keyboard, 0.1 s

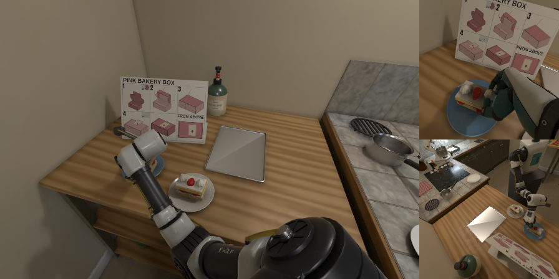R -235 507 513, -41 90 11, 16 -4 99, 13, tips 17 25 106, 18 63 108, 6 44 70, -10 41 63, -21 40 57. Base. Head -45 37. Camera 1446, 2 63 77, 100 -3 0

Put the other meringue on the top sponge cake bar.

> f4 x2
